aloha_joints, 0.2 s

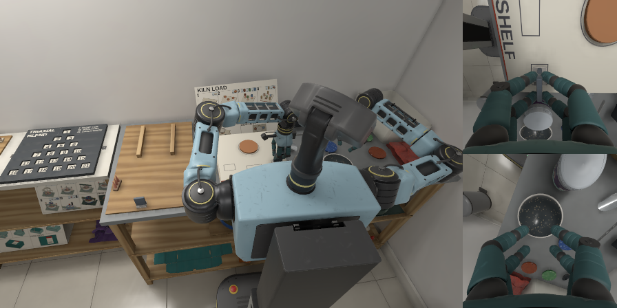R joints 68 79 -59 110 90 -101 -3, 421 -376 191, 0 0 -100, 84 54 0, 32, tips 19 -24 131, 19 24 131, -19 24 131, -19 -24 131. L joints 101 0 -102 81 -77 80 82, 423 -86 150, 0 0 -100, 100 5 0, 3, tips 19 9 131, 19 -10 131, -19 -10 131, -19 9 131. Torso joints 732. Base. Camera -298 210 918, 69 -9 -72, -11 -99 2
[1.763, -0.008, -1.775, 1.422, -1.347, 1.400, 1.438, 0.03, 0.019, 0.009, 0.131, 0.019, -0.010, 0.131, -0.019, -0.010, 0.131, -0.019, 0.009, 0.131, 1.192, 1.377, -1.022, 1.926, 1.565, -1.760, -0.045, 0.29, 0.019, -0.024, 0.131, 0.019, 0.024, 0.131, -0.019, 0.024, 0.131, -0.019, -0.024, 0.131, 0.732, 0.000, 0.000, 0.000]

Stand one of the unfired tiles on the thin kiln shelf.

[1.763, -0.007, -1.775, 1.423, -1.347, 1.399, 1.438, 0.00, 0.019, 0.008, 0.131, 0.019, -0.009, 0.130, -0.019, -0.009, 0.130, -0.019, 0.008, 0.131, 1.192, 1.376, -1.022, 1.926, 1.565, -1.761, -0.045, 0.29, 0.019, -0.025, 0.131, 0.019, 0.024, 0.131, -0.019, 0.024, 0.131, -0.019, -0.025, 0.131, 0.732, 0.000, 0.000, 0.000]
